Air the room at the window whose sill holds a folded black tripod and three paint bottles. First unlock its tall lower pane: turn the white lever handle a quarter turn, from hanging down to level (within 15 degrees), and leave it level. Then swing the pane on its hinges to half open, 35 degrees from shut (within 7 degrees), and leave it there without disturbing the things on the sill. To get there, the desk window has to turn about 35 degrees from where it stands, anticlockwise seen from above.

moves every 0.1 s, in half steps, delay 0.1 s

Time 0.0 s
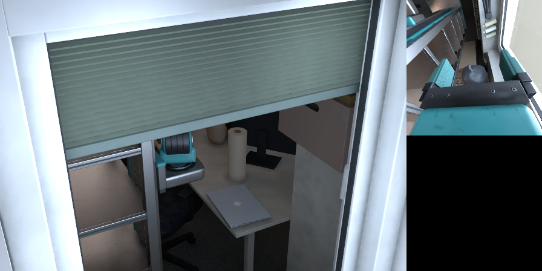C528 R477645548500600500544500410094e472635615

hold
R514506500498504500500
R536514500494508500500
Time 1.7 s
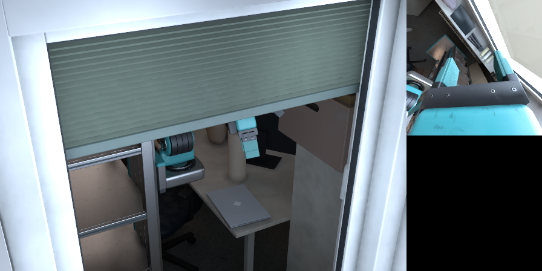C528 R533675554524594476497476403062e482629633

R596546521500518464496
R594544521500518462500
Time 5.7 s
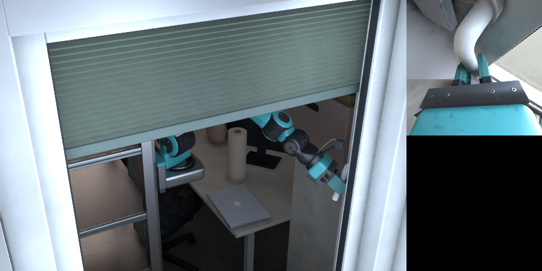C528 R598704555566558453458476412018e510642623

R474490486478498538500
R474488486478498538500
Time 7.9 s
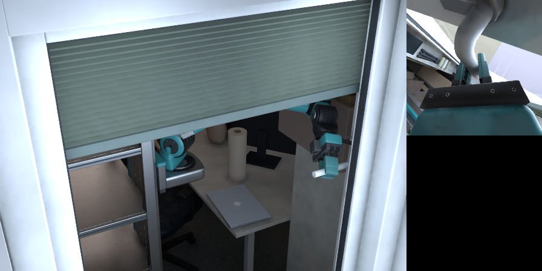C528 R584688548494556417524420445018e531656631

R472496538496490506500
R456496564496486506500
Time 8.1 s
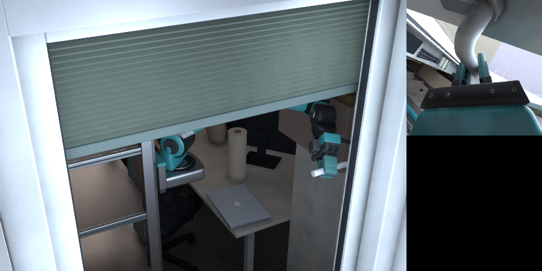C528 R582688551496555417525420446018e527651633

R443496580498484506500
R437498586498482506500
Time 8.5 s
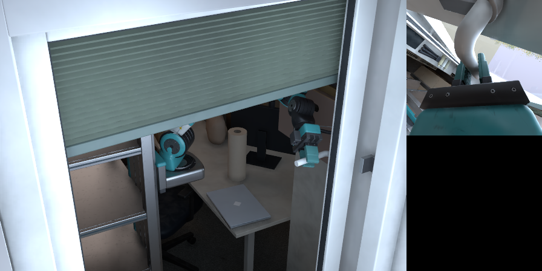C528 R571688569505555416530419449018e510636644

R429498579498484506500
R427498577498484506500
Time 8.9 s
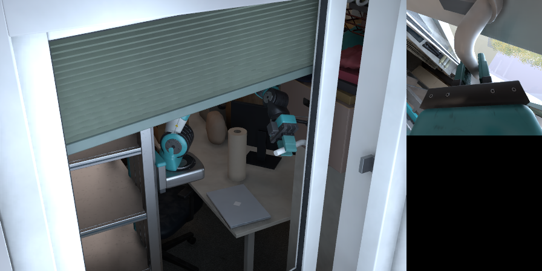C528 R557688586515555418536420452018e491628652

R423498569498484506500
R421498567496484506500
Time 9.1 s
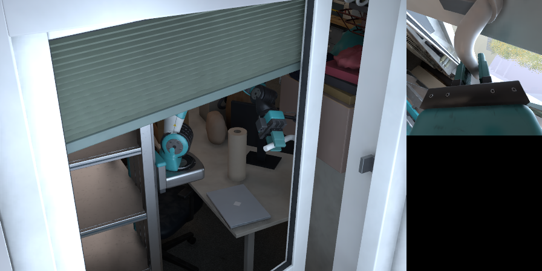C528 R550688594519555419538420454018e481626655

R421498565496484506500
R428498555496486506500
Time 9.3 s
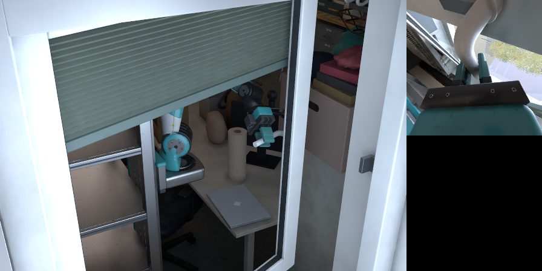C528 R542688601523555420541420457018e470625656

R438498544496488506500
R454498530496490504500
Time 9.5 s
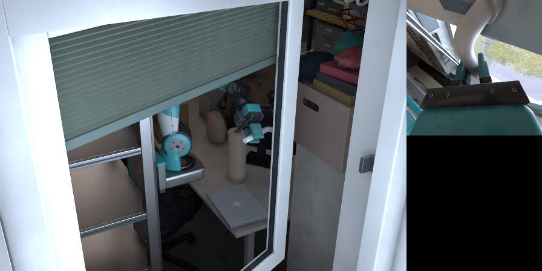C528 R535688606526555421543420459018e461626655

R466500520498492504500
R480500508
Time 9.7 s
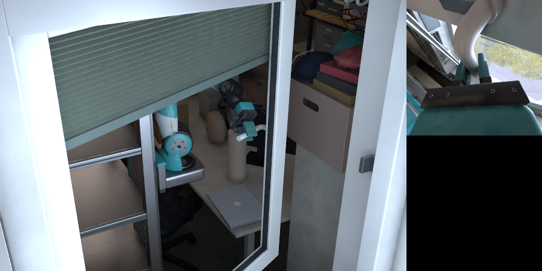C528 R532688609528555421544420460018e457626653

R492500500498498504540
R498500494496498504540
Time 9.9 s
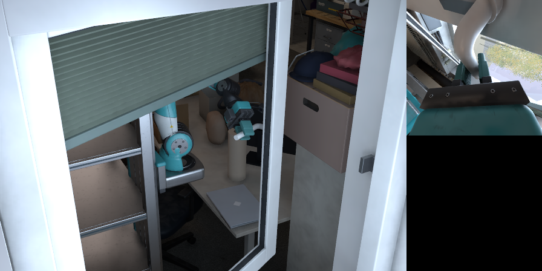C528 R531688610528555421545420460030e456626653

R500500498498498504532
hold
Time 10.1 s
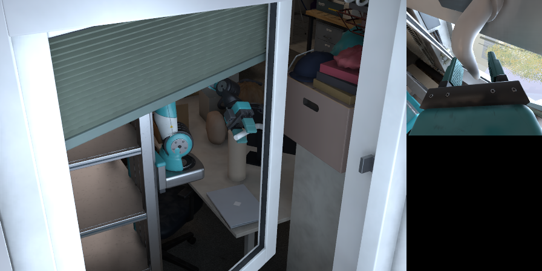C528 R531688609528555421546420461062e456626653

R502498504
R510490522496494504500
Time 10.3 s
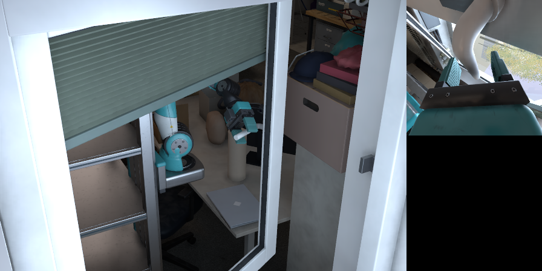C528 R531688609528555421546420461062e456626653

R520482542492488508500
R534482562488482512500
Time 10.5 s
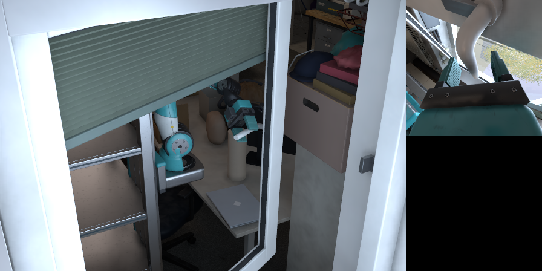C528 R533686614530553421550421465062e458626652

R541488572484478516500
R553512576480480518500
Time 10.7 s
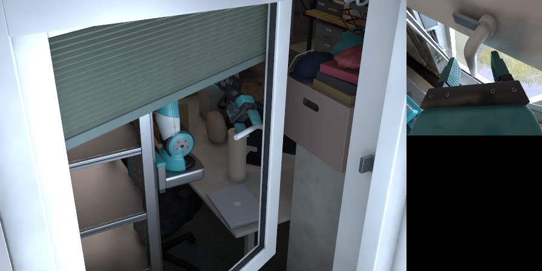C528 R537685621533551420557422473062e462626652

R557538566478484520506
R560562550478490522500
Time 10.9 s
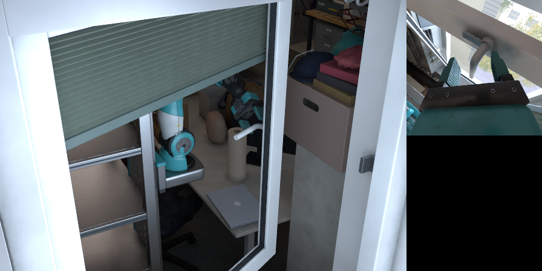C528 R543688628534547419563424483068e473625658

R554576538478494524507
R546588524478498524500
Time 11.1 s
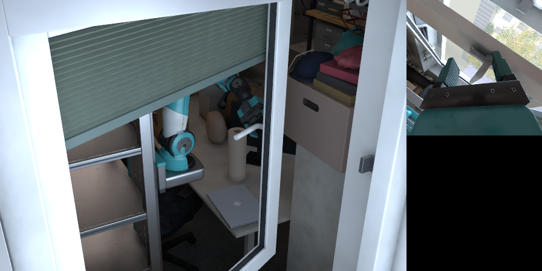C528 R549696632532543416570429490075e486627666

R538596512478502526507
R530600498478504526500
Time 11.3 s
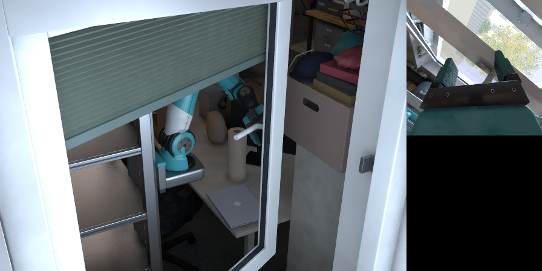C528 R553706634528539412576435496082e499633675

R522596488478506526508
R512592478476506526500
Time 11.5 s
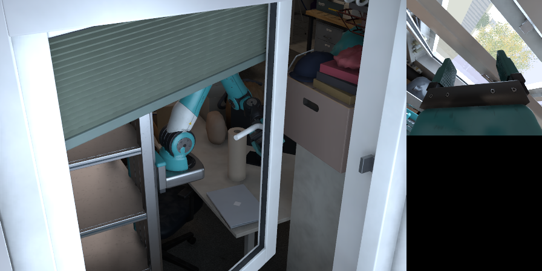C528 R555716633522534409582442499090e512640681

R508588472476506526500
R504584464480508528500
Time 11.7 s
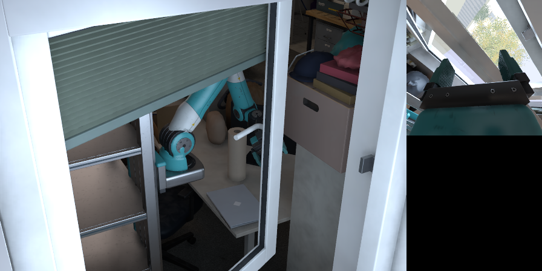C528 R556725630518527405587451502090e524650685

R502582458482512528500
R500586456488516528500
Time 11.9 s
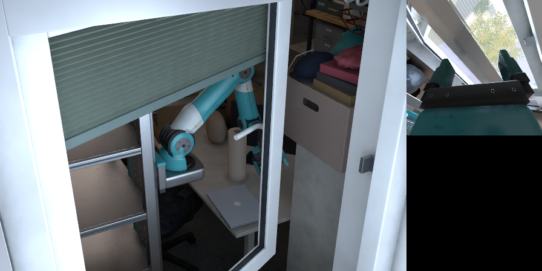C528 R557734625511522403592460501090e533660686

R498590456494520528500
R494584460502524526500
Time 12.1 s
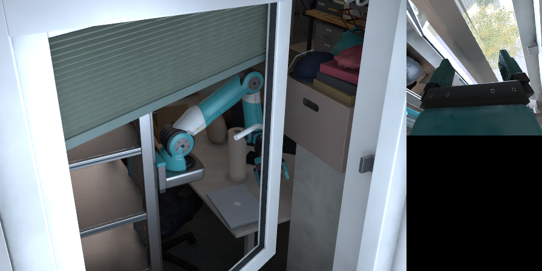C528 R557743621502520402595469496090e541670684

R492580464506526526500
R492570474506528522500
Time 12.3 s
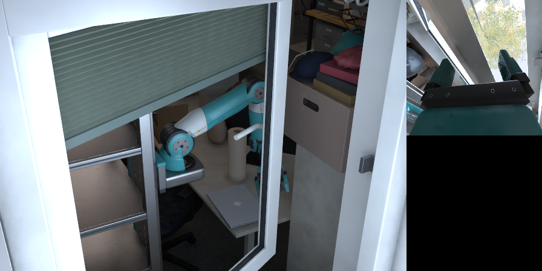C528 R556752617491521403597478486090e546678680

R492560482506528520500
R496542490506524516500
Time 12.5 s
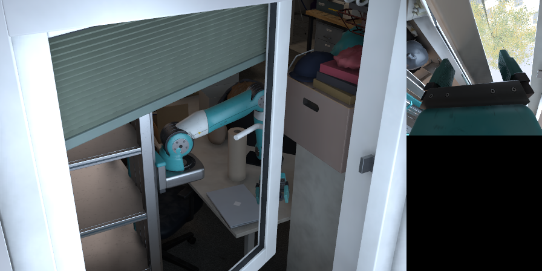C528 R555758615479522405596486476090e550684678

R498524496504520510500
R498510500
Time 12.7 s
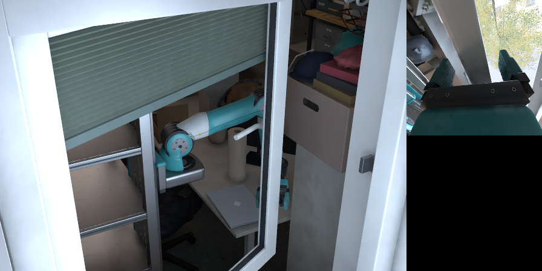C528 R555761614471523407594490468090e552688676

R498502500500504502500
hold
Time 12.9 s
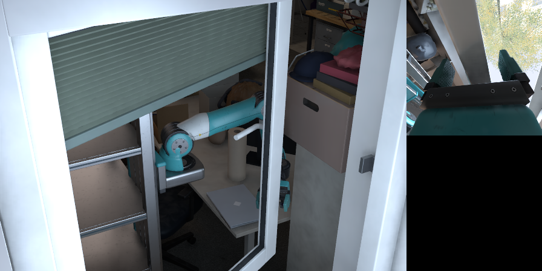C528 R554762614469522407594491467090e552689675

hold
R500500500500500500460
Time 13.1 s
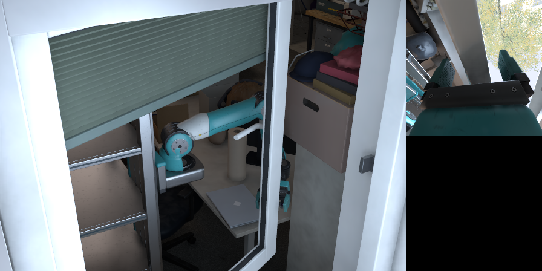C528 R554761614469522408594491466090e552689675

R500500500500500500460
R500500500500500500460
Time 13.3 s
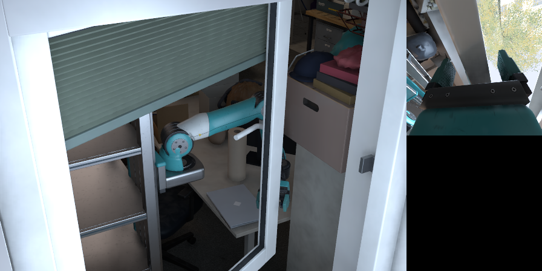C528 R555762614469522408594491466065e552689675

R500498500500500500460
R500500500500498500490
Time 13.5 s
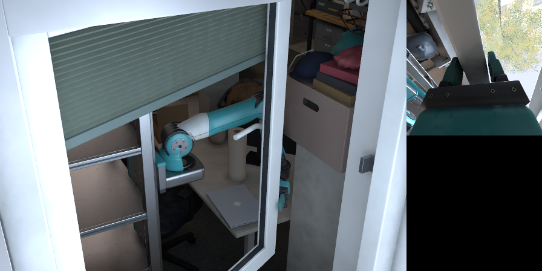C528 R554761614468522408594492466052e552689675

R502500498500498498490
R498500500500496498490
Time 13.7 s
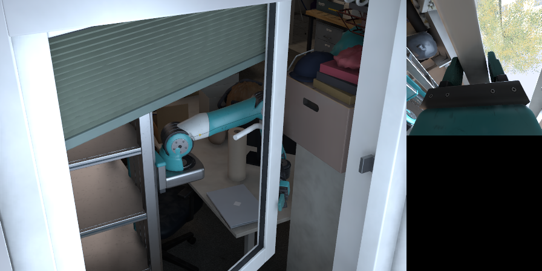C528 R555761614468523408594492466051e552689675

R486498512500494498500
R468498526498492498500
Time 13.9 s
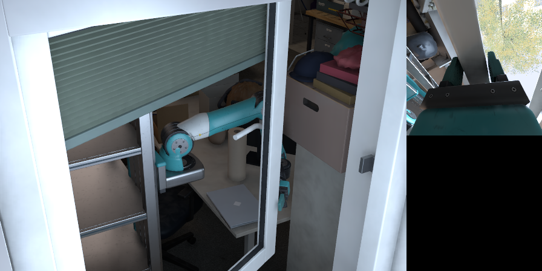C528 R554762615469523408594492466051e551688676

R448498542498488498500
R436500552498486498500
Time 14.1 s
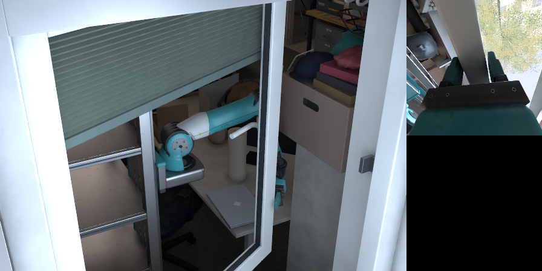C528 R549761620471523407595492469051e550686681

R428500555500484498500
R426500553500484498500
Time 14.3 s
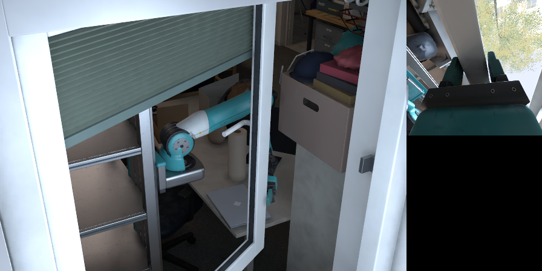C528 R541761626475523406596492473051e546684689

R426500551500484500500
R426500547498486500500
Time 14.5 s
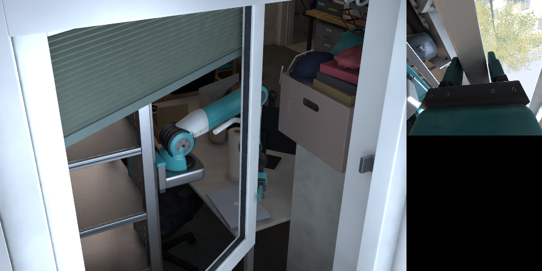C528 R533761631480523405597492477051e541682697

R432498541498486500500
R444500534500488500500
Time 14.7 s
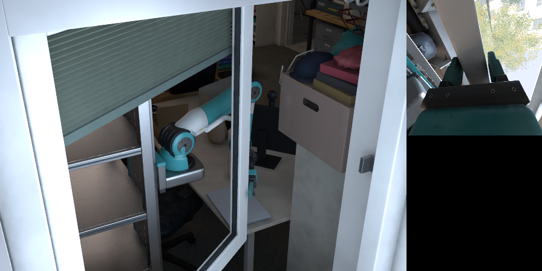C528 R526761636483523404598492481051e536682705

R458500524500490498500
R470500516500492498500
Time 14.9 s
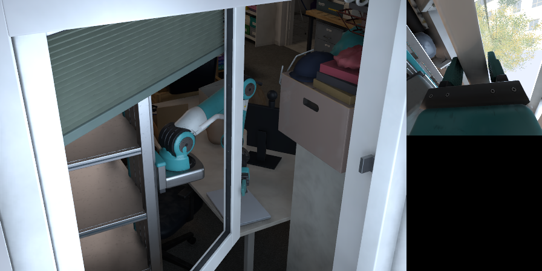C528 R521761639486523404598492483051e531681710

R484500508
R494500502498496498540
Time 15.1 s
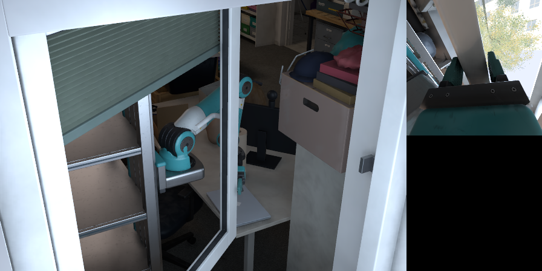C528 R519761640487523404598492484051e529681712

hold
hold
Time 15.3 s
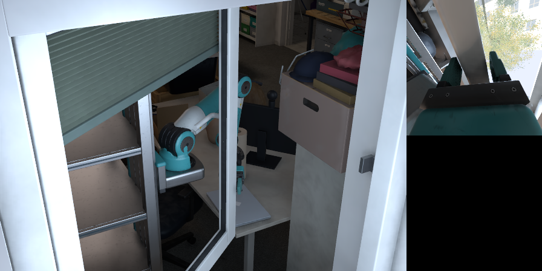C528 R519762640487522403598491485079e529682713

R502498500500498500500
R502498504
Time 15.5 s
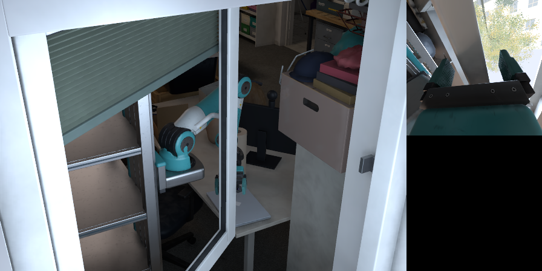C528 R519761640488522403599491486091e529682713

R510500522
R520500546
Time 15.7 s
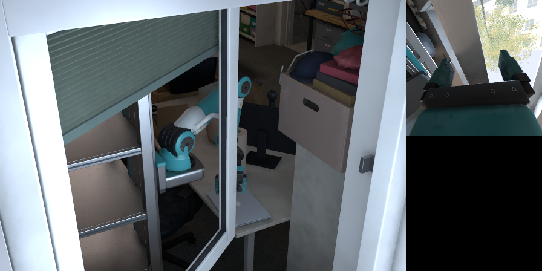C528 R520761642488522403599491486091e528681713

R529500574
R531500590
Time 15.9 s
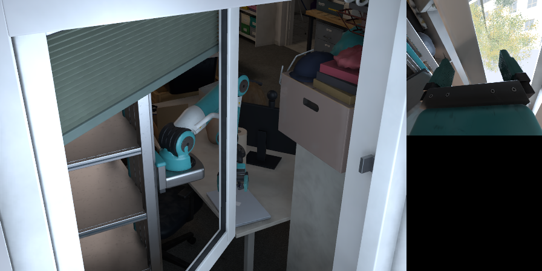C528 R523761649488522403599491486091e525680716

R527502584
R520502562
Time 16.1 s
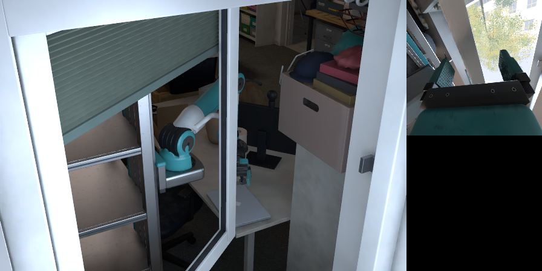C528 R526761658488523403599491486091e522680719

R510500534
hold
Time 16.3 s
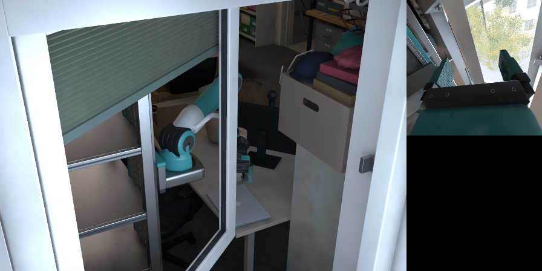C528 R527761663488522403599491486091e520681720

hold
hold
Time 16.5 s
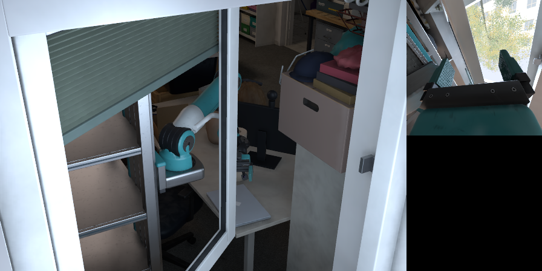C528 R527761663488522403599491486091e520681720

hold
hold
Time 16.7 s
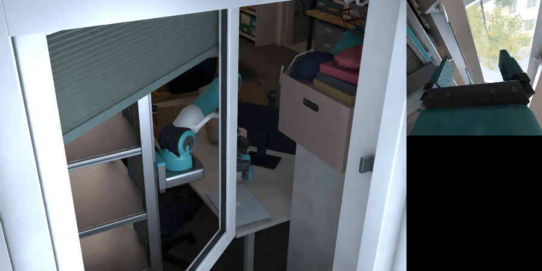C528 R527761663488522403599491486091e520681720

hold
hold
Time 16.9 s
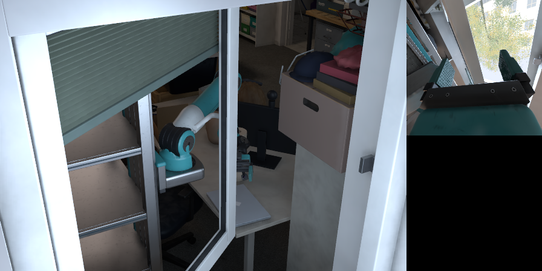C528 R527761663488522403599491486091e520681720

hold
hold
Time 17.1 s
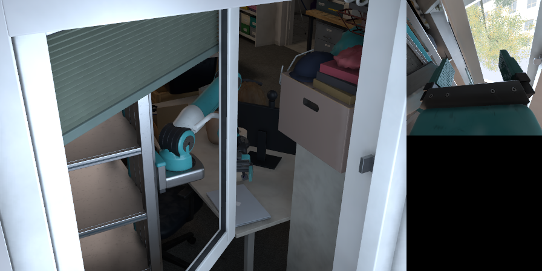C528 R527761663488522403599491486091e520681720

hold
hold
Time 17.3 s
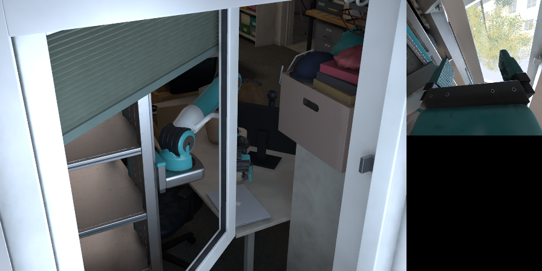C528 R527761663488522403599491486091e520681720

hold
hold
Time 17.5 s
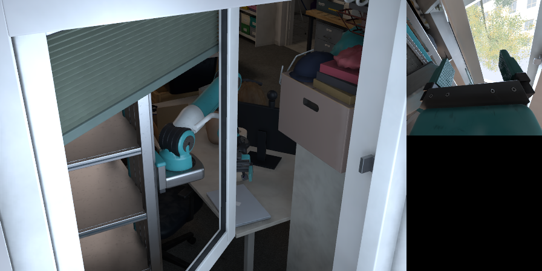C528 R527761663488522403599491486091e520681720

hold
hold
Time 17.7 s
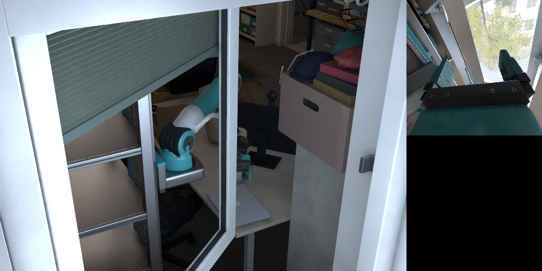C528 R527761663488522403599491486091e520681720

done
